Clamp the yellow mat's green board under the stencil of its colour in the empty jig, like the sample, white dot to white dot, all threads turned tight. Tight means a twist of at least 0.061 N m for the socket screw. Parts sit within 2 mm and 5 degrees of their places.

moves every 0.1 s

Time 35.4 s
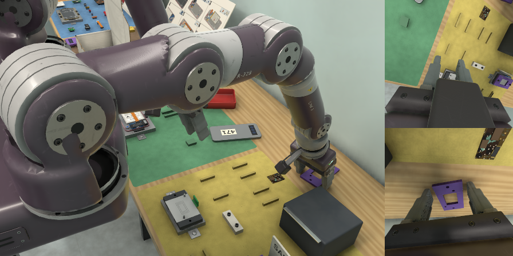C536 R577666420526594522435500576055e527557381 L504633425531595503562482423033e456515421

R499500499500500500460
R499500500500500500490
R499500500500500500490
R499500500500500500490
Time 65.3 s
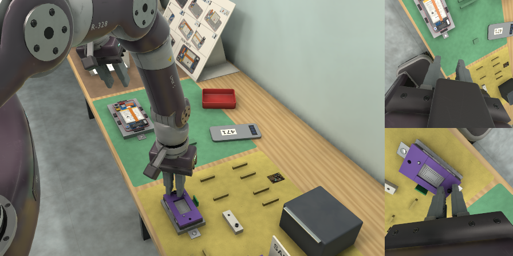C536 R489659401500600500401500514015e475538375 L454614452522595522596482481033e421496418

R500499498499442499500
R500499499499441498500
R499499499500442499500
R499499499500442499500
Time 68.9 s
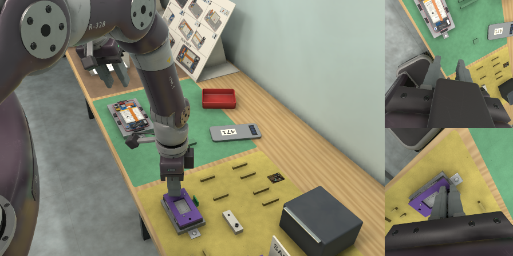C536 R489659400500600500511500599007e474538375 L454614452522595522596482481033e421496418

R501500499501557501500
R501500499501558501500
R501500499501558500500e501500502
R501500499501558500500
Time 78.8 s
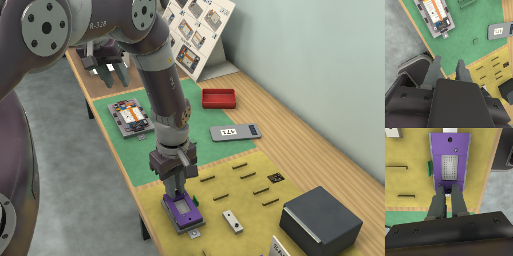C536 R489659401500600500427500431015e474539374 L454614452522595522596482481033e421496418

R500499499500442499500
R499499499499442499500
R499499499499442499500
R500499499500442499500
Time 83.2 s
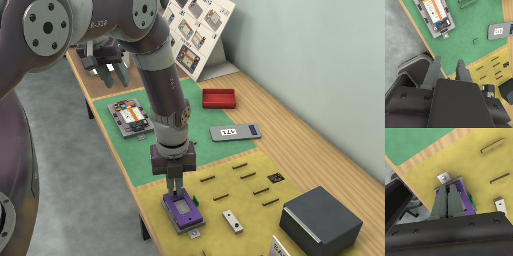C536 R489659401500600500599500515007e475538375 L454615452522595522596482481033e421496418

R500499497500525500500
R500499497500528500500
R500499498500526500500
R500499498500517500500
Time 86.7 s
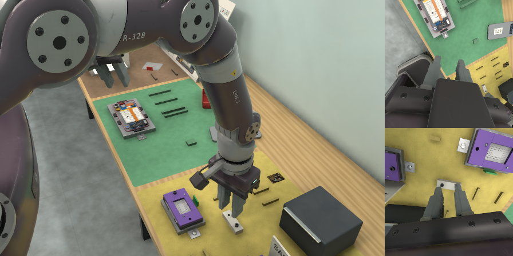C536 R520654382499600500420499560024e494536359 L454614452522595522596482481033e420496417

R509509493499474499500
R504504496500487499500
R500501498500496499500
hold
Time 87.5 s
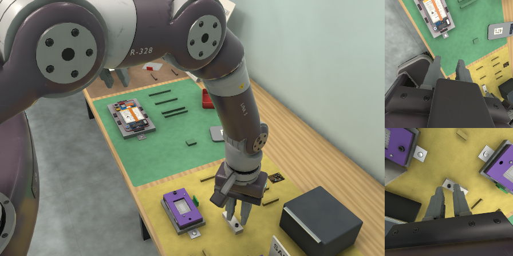C536 R523658380500600500408500539020e496540358 L454614452522595522596482481033e420496417

R499512500
R499511500
R499508499
R500504500
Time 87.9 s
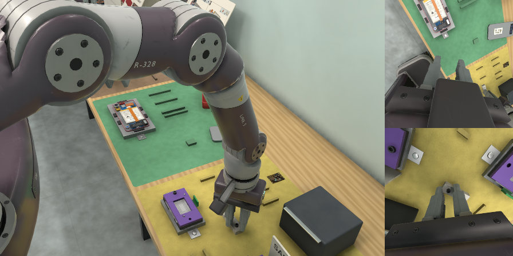C536 R523663381500600500408500539020e496545358 L454614452522595522596482481033e420496417

hold
hold
hold
R499499499500500500480
hold
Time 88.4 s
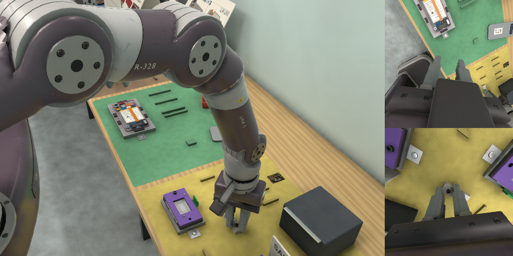C536 R523664381500600500408500539009e496546358 L454614452522595522596482481033e420496417

hold
hold
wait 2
R500494499
R499488499
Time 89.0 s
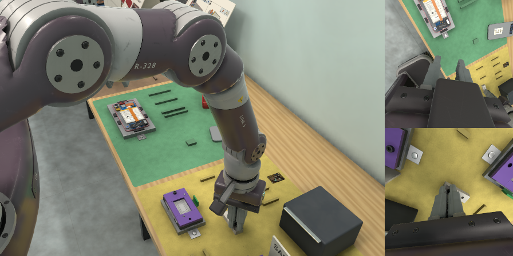C536 R523663381500600500408500539007e496545358 L454614452522595522596482481033e420496417

R499481498500499500500
R498476499500496500500
R494475499500484500500
R489478500499471500500
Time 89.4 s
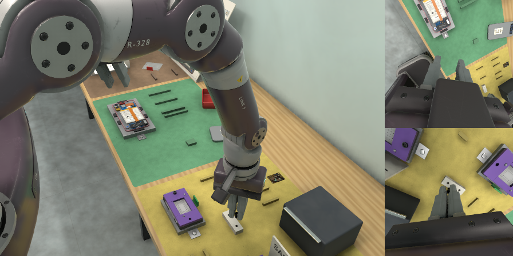C536 R522653381500600500404500528007e495535358 L454614452522595522596482481033e420496417

R486484500499461500500
R484489500499455499500
R483493500499452499500
R483497500499451500500
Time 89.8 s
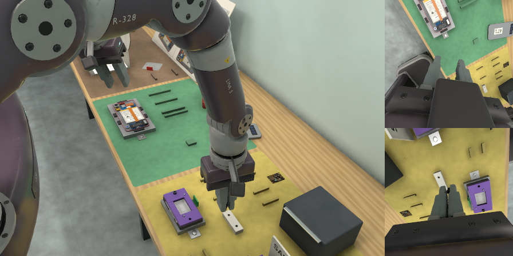C536 R515648381501600500408501462007e491529359 L454614452522595522596482481033e420496418

R483499500499452500500
R483500500499451500500
R483499500500451499500
R483499500500452499500
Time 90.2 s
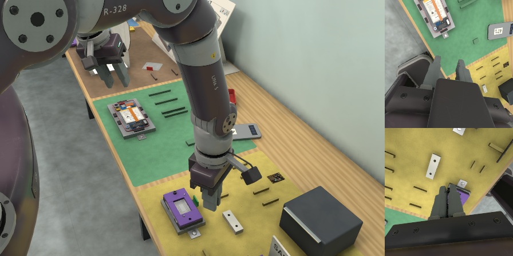C536 R508648381501600500459501409007e488527361 L454614452522595522596482481033e420496418

R484500500499452500500
R484502500499453500500
R484504500500455499500
R485507499500459499500
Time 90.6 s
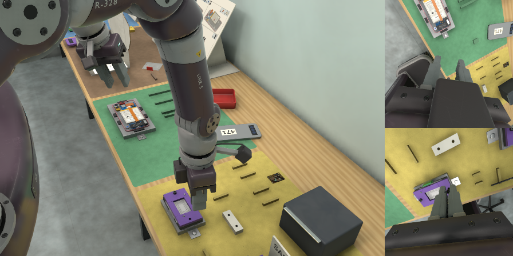C536 R501649382500600500530500404007e484526363 L454614452522595522596482481033e420496418

R490510499500472500500
R495511500500486500500
R498507500500495500500
hold
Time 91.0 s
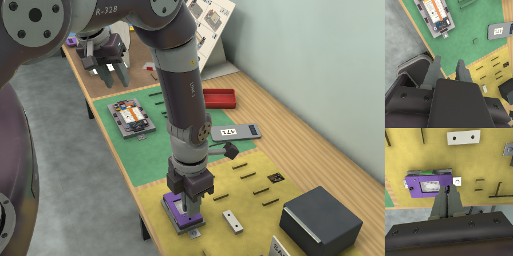C536 R498654382500600500555500416007e484530364 L454614452522595522596482481033e420496418

hold
R498503498
R497508498
R497507498
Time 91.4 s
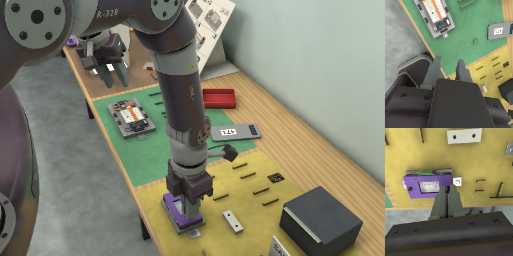C536 R498655381500600500555500416007e484531365 L454614452522595522596482481033e420496417

R498504499
R499502499500499500500
hold
hold
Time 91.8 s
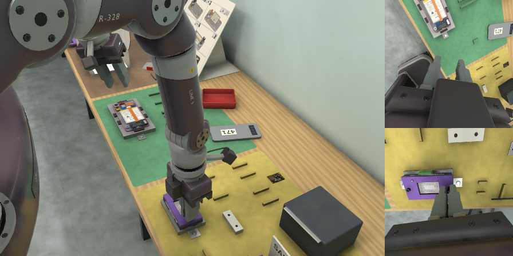C536 R497657381500600500556500417007e484533365 L454614452522595522596482481033e420496418

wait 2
R500500499
R500501499
R499501499
R499501499
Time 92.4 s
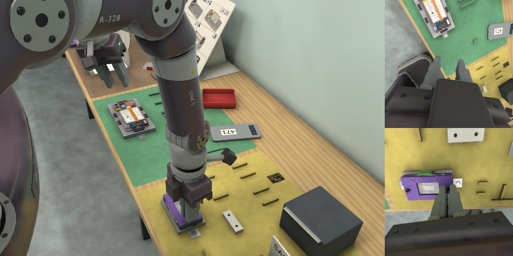C536 R497657381500600500556500417007e484533365 L454614452522595522596482481033e420496418

R500502499
R500502499
R500501499
R499501499
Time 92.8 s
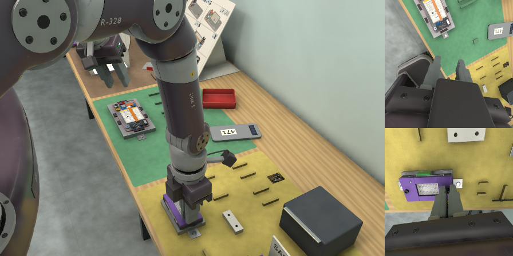C536 R497658381500600500556500417007e484534365 L454614452522595522596482481033e420496418

R499502499
R500499499500500500500
hold
hold
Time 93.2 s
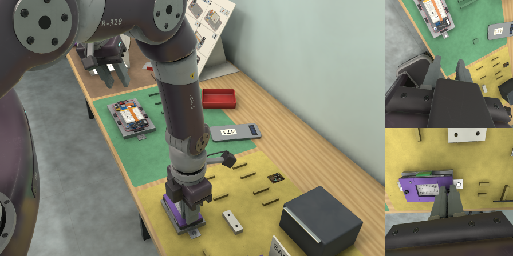C536 R497659381500600500555500417007e484535365 L454615452522595522596482481033e420496417

hold
hold
hold
R499499498500525500500
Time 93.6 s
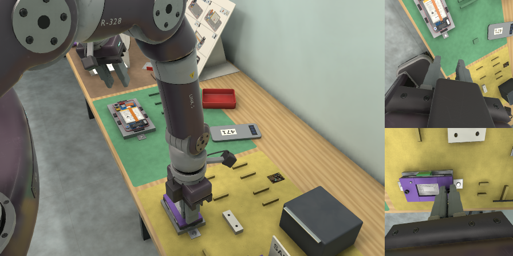C536 R497659381500600501555500417007e484534365 L454614452522595522596482481033e420496417

R500499499501549501500
R500499499501557501500
R500499498501557501500
R500499498501556501500
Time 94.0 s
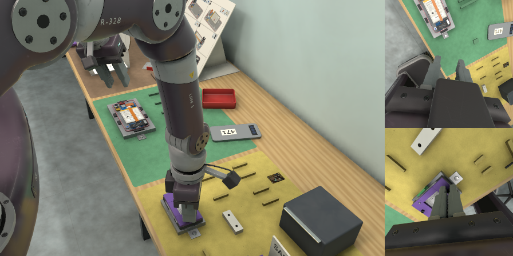C536 R497659382500600501478501403007e484534365 L454615452522595522596482481033e420496418

R500499498500558501500
R499499498500557501500
R499499497501557501500
R500500498501557501500
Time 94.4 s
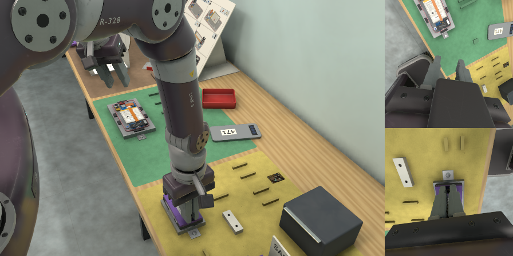C536 R497658382500600500410501456007e484534365 L454615452522595522596482481033e420496418

R499500498501557501500
R499499498501558501500
R499499498501558501500
R499499498501557502500
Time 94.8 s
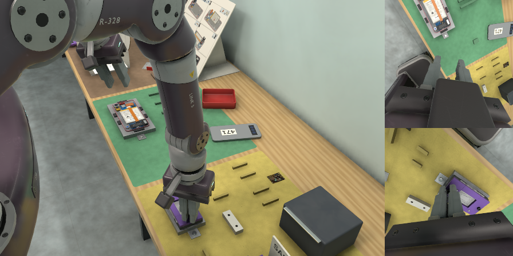C536 R497659381501600500409501542007e484534365 L454614452522595522596482481033e420496417

R499499499501557501500
R499500499501557501500
R499500499502557501500
R500499499501558501500
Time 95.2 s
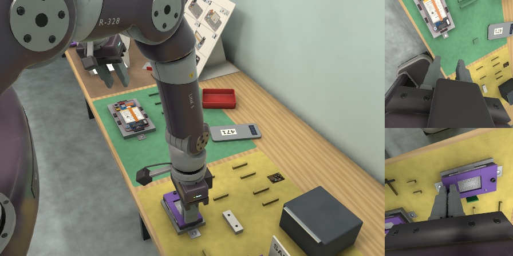C536 R497659381500600501475500597007e484534365 L454614452522595522596482481033e420496417

R500499498501557501500
R500499498501557501500
R500499498501558501500
R500500498501557501500
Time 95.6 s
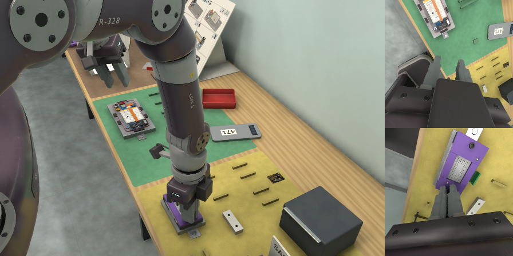C536 R497658382500600500559500581007e484534365 L454614452522595522596482481033e420496417

R499500498501557501500
R499499498501557501500
R499499498501557501500
R499499498500558501500
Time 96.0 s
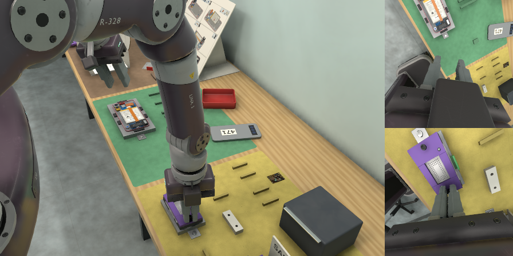C536 R498659382500600501600500505007e484534365 L454615452522595522596482481033e420496417

R499499498500554501500
R499499498500533500500
R499499498500511500500
hold
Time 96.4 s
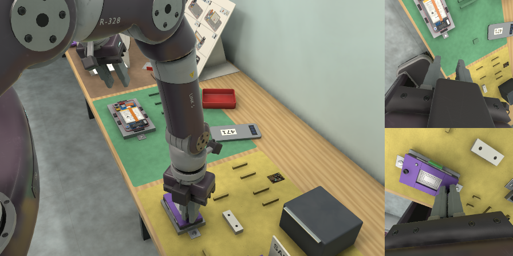C536 R497658381500600500589500455007e484534365 L454614452522595522596482481033e420496417

hold
R499499499500475499510
R499499499499450499508
R499499499499442499500
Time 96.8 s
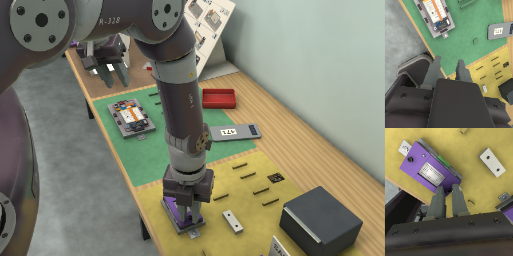C536 R497658381500600500600500490015e484534365 L454614452522595522596482481033e420496417

R500499499499442499500
R500499499499442499500
R500499499499442499500
R500499499499442499500
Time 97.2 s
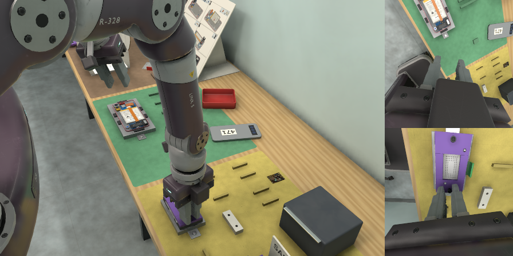C536 R497658381501600500569499572015e484534365 L454614452522595522596482481033e420496417

R499499499499443499500
R499499499499443500500
R500499499499442500500
R500500499499443499500
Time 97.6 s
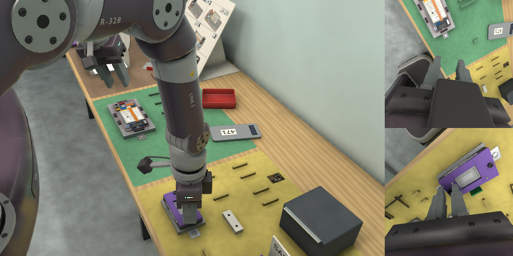C536 R497658381500600500487500599015e484534365 L454614452522595522596482481033e420496418

R499500499499442499500
R499499499499442499500
R500499499500442499500
R500499500500443499500
